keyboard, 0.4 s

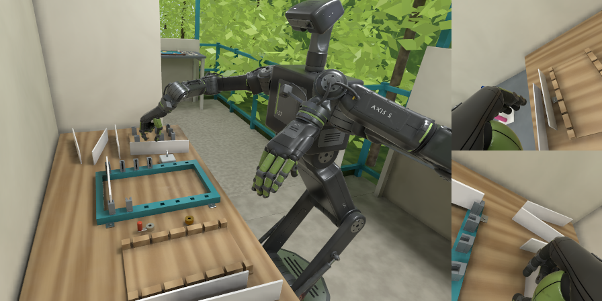R -273 485 1085, -1 100 1, -100 -1 1, 14, tips 15 26 124, 15 68 126, 6 43 74, -10 40 66, -21 39 59. L 135 327 550, 1 100 0, 80 -1 61, 96, tips 15 12 123, 21 -106 124, 4 -106 125, -13 -107 122, -28 -104 102. Base. Camera 1434, 3 43 90, 100 -7 0

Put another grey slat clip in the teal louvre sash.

R> a9 r1 w67 e17 x1
